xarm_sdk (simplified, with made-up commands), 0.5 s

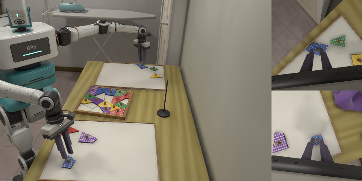R 649 -130 65, 22 5 -97, 26 -97 0, 24. L 163 851 64, -1 12 -99, 99 13 0, 24. Base. Camera 1366 -478 832, -59 63 -51, 71 70 4
right.set_servo_cartesian([649.2, -130.4, 64.9, 179.8, -12.8, 14.9])
right.set_gripper_position(157)
left.set_servo_cartesian([162.9, 850.8, 64.2, 180.0, -6.8, 97.4])
left.set_gripper_position(157)
base.move(0.0, 0.0, 0.0)

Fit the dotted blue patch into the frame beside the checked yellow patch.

right.set_servo_cartesian([649.2, -130.6, 65.3, 179.8, -12.9, 14.9])
left.set_servo_cartesian([166.1, 851.1, 51.1, 179.9, -7.0, 97.4])
base.move(0.0, 0.1, 0.0)
